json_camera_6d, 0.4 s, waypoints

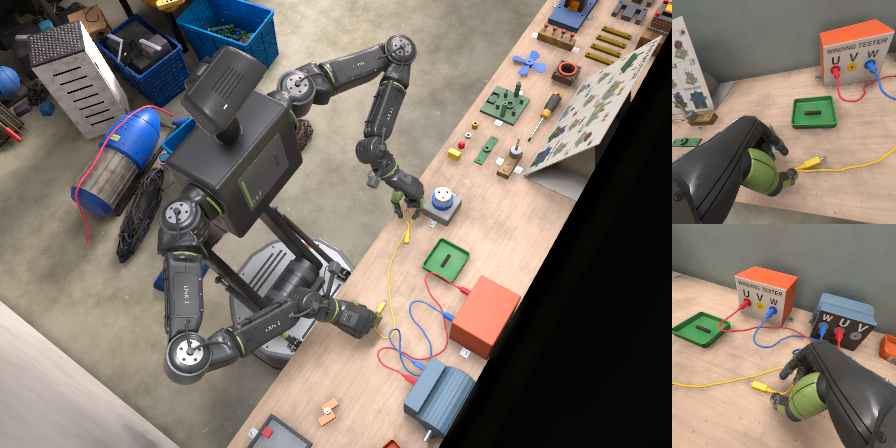R 87 225 1502, 33 6 94, 84 44 -32, 11, tips 15 28 124, 15 65 125, 6 44 74, -10 40 66, -21 39 60. L 198 -26 1621, 3 75 66, -98 -10 16, 11, tips 15 -29 125, 15 -66 125, 6 -43 74, -10 -40 66, -21 -39 60. Base. Camera 1492, -10 -48 -87
{"right": {"position": [0.087, 0.225, 1.502], "rotation": [0.429, -0.898, -0.095, 0.842, 0.436, -0.318], "gripper": 0.011, "thumb": [0.015, 0.028, 0.124], "index": [0.015, 0.065, 0.125], "middle": [0.006, 0.044, 0.074], "ring": [-0.010, 0.040, 0.066], "little": [-0.021, 0.039, 0.060]}, "left": {"position": [0.198, -0.026, 1.621], "rotation": [-0.182, 0.656, -0.732, -0.983, -0.097, 0.158], "gripper": 0.011, "thumb": [0.015, -0.029, 0.125], "index": [0.015, -0.066, 0.125], "middle": [0.006, -0.043, 0.074], "ring": [-0.010, -0.040, 0.066], "little": [-0.021, -0.039, 0.060]}, "base": [0.000, 0.000, 0.000]}

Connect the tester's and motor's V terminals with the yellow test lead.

{"right": {"position": [0.113, 0.227, 1.559], "rotation": [0.419, -0.903, -0.092, 0.846, 0.425, -0.322], "gripper": 0.011, "thumb": [0.015, 0.028, 0.124], "index": [0.015, 0.066, 0.125], "middle": [0.006, 0.043, 0.073], "ring": [-0.010, 0.040, 0.066], "little": [-0.022, 0.039, 0.059]}, "left": {"position": [0.199, 0.029, 1.656], "rotation": [-0.216, 0.654, -0.725, -0.976, -0.131, 0.173], "gripper": 0.011, "thumb": [0.015, -0.028, 0.124], "index": [0.015, -0.065, 0.125], "middle": [0.006, -0.043, 0.074], "ring": [-0.010, -0.041, 0.065], "little": [-0.022, -0.039, 0.059]}, "base": [0.000, 0.000, 0.000]}
